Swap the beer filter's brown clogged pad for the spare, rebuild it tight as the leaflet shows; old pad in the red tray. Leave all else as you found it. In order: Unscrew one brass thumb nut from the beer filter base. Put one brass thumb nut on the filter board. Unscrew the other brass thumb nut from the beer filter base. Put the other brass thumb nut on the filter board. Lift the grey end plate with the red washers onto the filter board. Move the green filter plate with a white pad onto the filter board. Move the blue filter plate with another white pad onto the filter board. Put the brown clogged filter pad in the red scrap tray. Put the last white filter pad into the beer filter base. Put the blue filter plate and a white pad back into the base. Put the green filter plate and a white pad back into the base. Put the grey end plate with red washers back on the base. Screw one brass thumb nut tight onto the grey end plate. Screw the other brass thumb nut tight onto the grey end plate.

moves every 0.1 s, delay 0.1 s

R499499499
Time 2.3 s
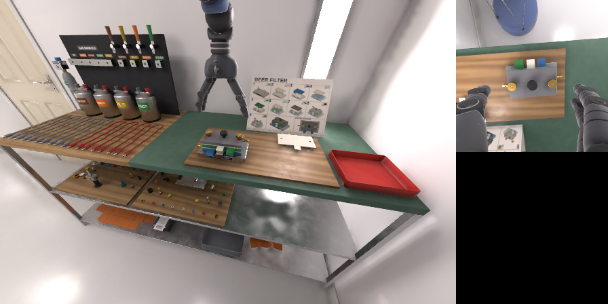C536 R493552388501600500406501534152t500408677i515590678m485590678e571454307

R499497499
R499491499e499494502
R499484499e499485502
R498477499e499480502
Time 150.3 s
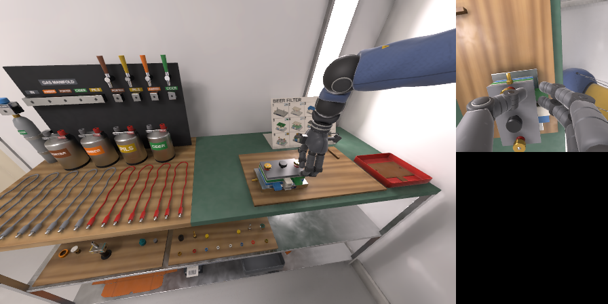C536 R574605366500600501496501400020t500480674i515523677m485523677e648485290

R478501519t500493503
R495500522t500492503
R513499519i500501500e498502504
R523499510t500498500
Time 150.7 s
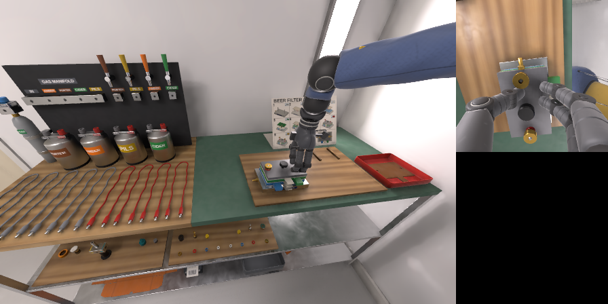C536 R570605374500600500497500400029t500472677i515524677m485524677e642486296

R527499500t500501500m500501501
R526499489t500504499
R519499480t500507498
R502499477t500507498
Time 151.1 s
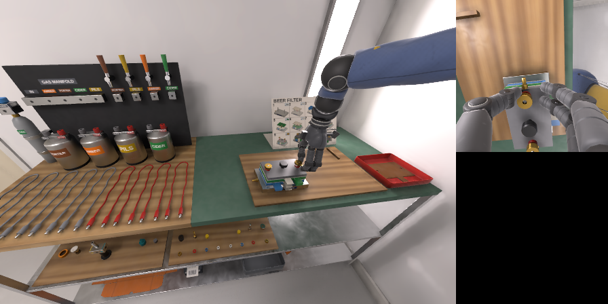C536 R580605372499600500496500400033t500469677i515525677m485525678e646486292

R485498479t500505499e501497496
R474498488t500501500
R467499498
R470500511t500495502
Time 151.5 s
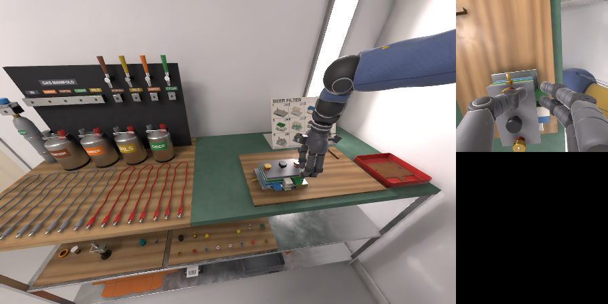C536 R573605366500600501496501400022t500480674i515525677m485525678e646485292

R478501520t500493502
R496500522t500492502
R513499519
R523499510t500498501e506502495
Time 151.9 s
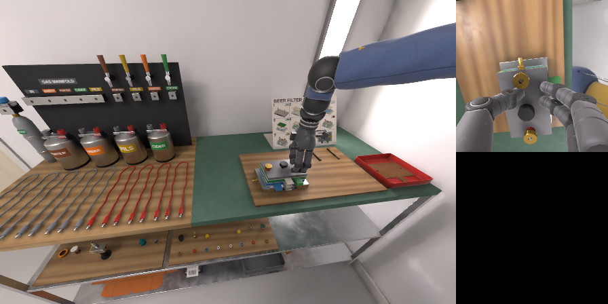C536 R570606373500600500497500400029t500473676i515525677m485525678e642486296

R527499500
R525499489t500504499
R519499480
R502499477t500507498
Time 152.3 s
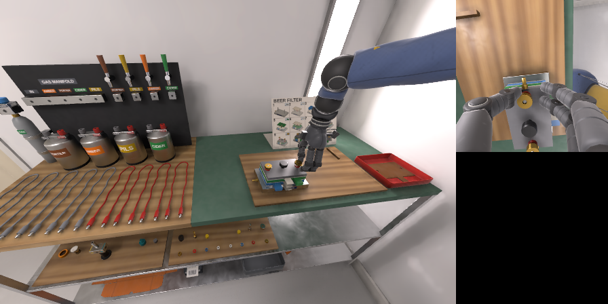C536 R580606372499600501496500400033t500469678i515525677m485525678e646486292

R485498479
R474499488t500502500i500501501
R468499498e486497514
R469499510t500495502
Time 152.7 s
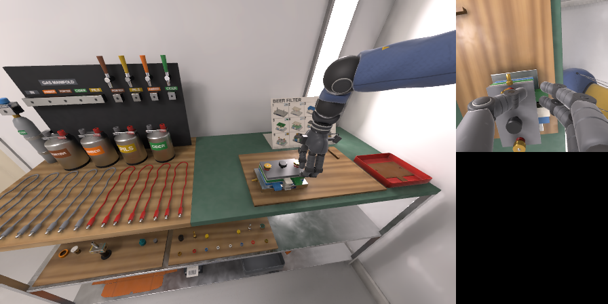C536 R574605366500600501496501400022t500480675i515526678m485525678e648486290

R477500520t500492502
R496501523t500491502
R514499519t500496501
R523498509t500499500
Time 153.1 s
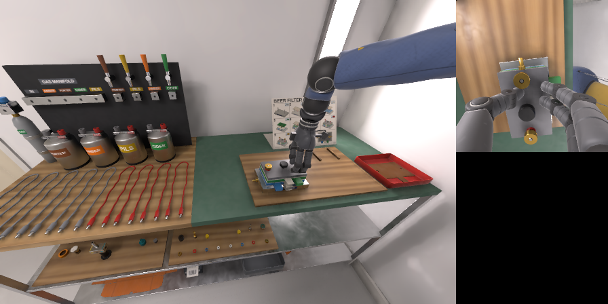C536 R570606373500600500496500400030t500472677i515526678m485525678e642485296

R526499499t500501500
R525499488t500504499e516501483
R520499482t500506499
R510498486t500507498
